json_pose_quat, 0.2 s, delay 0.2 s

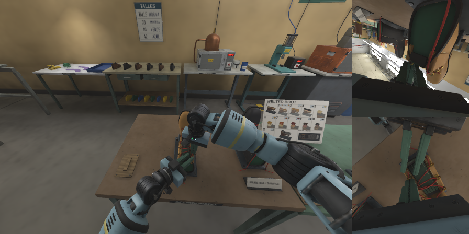R 505 -51 150, 0 0 -100, 33 95 0, 1. L 469 -29 146, 72 -68 -10, 69 73 1, 16. Base. Camera 150 6 614, 80 6 -60, 7 -100 0
{"right": {"position": [0.505, -0.051, 0.150], "rotation": [0.000, 0.165, 0.986, 0.001], "gripper": 0.001}, "left": {"position": [0.469, -0.029, 0.146], "rotation": [0.625, 0.276, 0.688, -0.245], "gripper": 0.016}, "base": [0.000, 0.000, 0.000]}

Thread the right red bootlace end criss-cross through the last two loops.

{"right": {"gripper": 0.000}, "left": {"position": [0.475, -0.035, 0.146]}}
